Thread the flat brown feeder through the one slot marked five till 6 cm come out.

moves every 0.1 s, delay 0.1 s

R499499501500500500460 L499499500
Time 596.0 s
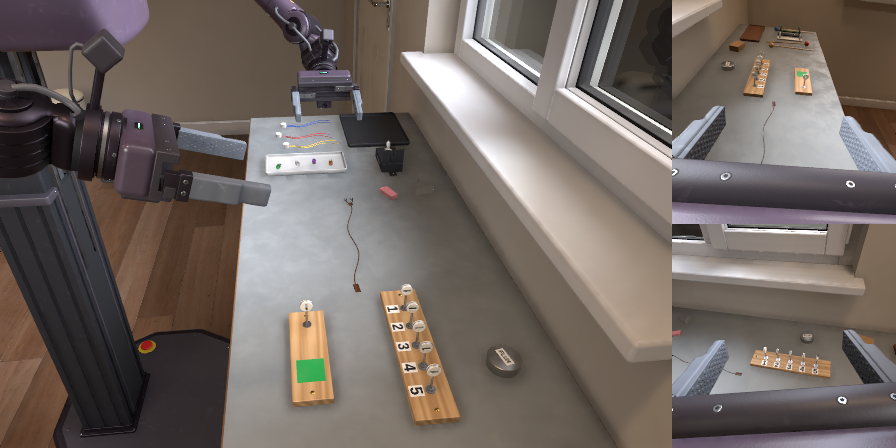C534 R479564367589534530534494406110e414467336 L498596484511527404401499488110e430529578

R503507507499501503460
R509519518498503507460
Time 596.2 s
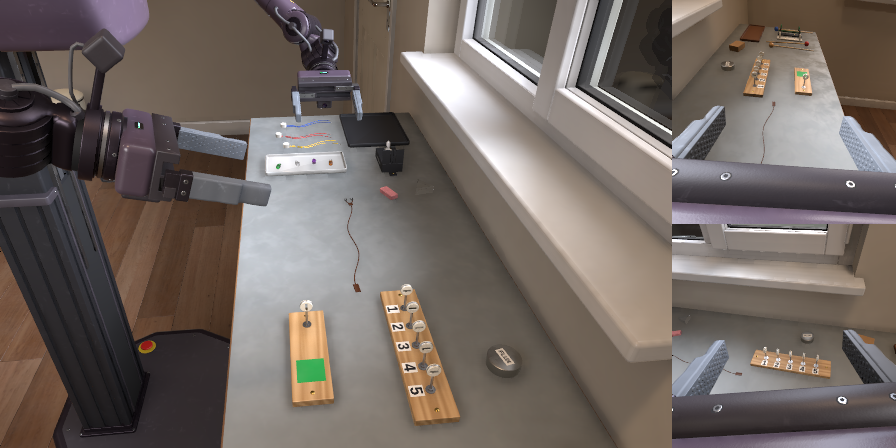C534 R480566368589536529533494406110e414468336 L498596484511527404401499488110e430529578

R514528527498505511500 L499500501
R516532530497507513500
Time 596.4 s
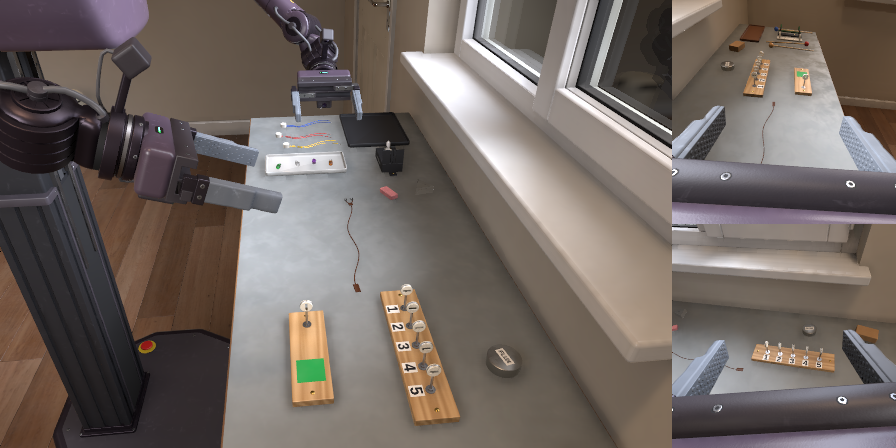C534 R484572373587543525530495405100e415472334 L498596484511527404401499488110e430529578

R516534531498509514460
R516535531499510514464
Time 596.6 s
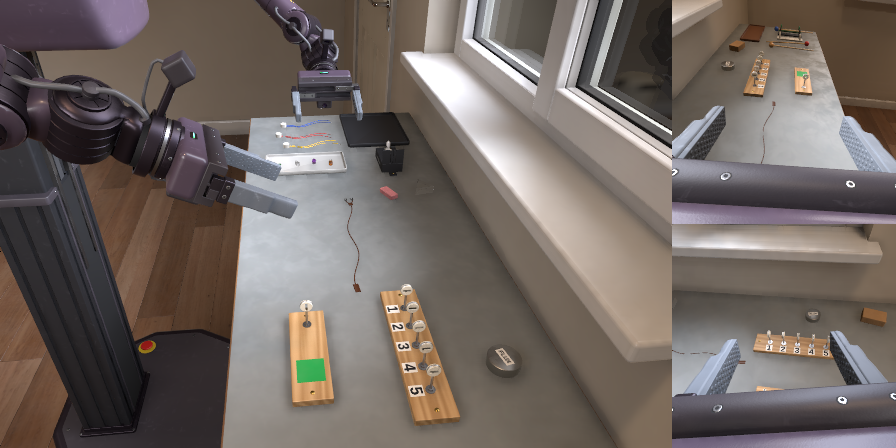C534 R488580380583552519524497403072e416479331 L498596484511527404401499488110e430529578

R515534530499512513500
R515533528499513512500
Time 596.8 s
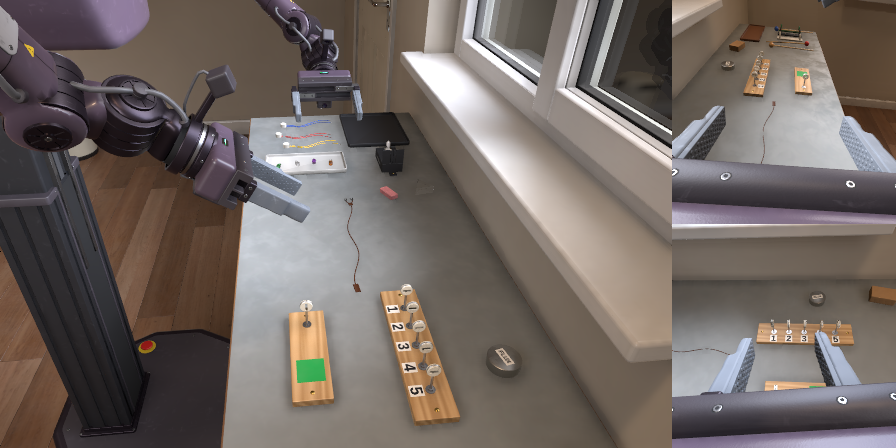C534 R492588387579560512516498401050e419492327 L498596484511527404401499488110e430529578

R514531527500514511500
R513530525501515510500
